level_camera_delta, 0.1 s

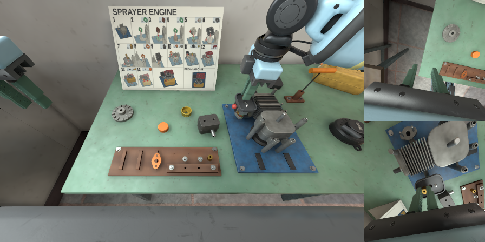R 198 286 306, 1 100 0, -14 0 -99, 12. L -319 211 202, 0 100 0, 100 0 0, 36. Base. Head 0 54. Camera 399, 0 81 58, 100 0 0

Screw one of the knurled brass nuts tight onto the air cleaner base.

R499499501501511501488 L500501500 B500500500
